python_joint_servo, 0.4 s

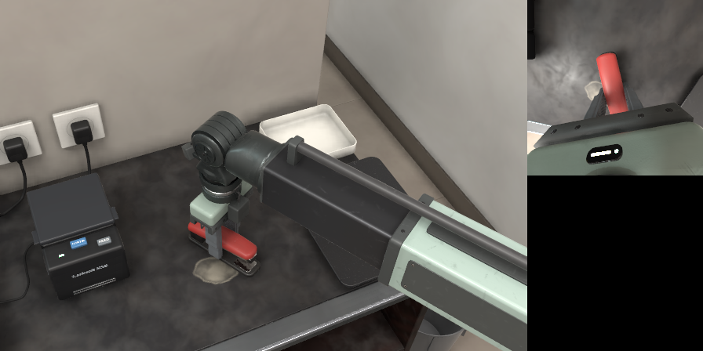R joints 60 179 0 -90 0, 398 -604 830, 0 0 -100, -87 -50 0, 35. Torso joints 586. Camera 633 20 1737, -30 -61 -74, -91 41 3
arm.servo_j([1.047, 0.179, -0.003, -1.575, -0.001])
arm.gripper.move(0.035)
torso.move(0.586)

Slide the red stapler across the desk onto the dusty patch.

arm.servo_j([0.995, 0.162, 0.002, -1.571, 0.052])
arm.gripper.move(0.000)
